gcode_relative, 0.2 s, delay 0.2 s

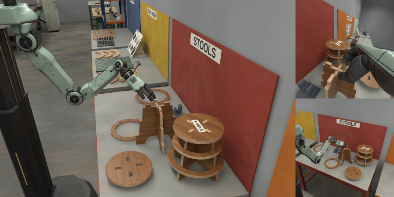R 733 -103 316, 56 -4 -83, 21 -96 19, 37, tips 20 28 148, 31 84 150, 8 84 150, -13 49 80. Base. Camera 636 -1380 976, 6 88 -46, 100 -7 -2

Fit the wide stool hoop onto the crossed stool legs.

G91 G1 X-8.6 Y45.0 Z-12.6 A-1.9 B2.2 C7.8 S39.0
